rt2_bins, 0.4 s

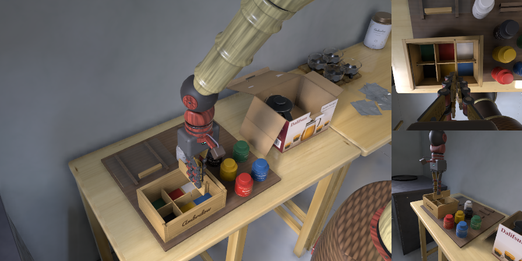R 527 76 897, 0 0 -100, -28 -96 0, 2. Camera 144 580 1640, 45 -58 -67, -78 -62 1

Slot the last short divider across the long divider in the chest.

0 128 128 101 128 128 128 255
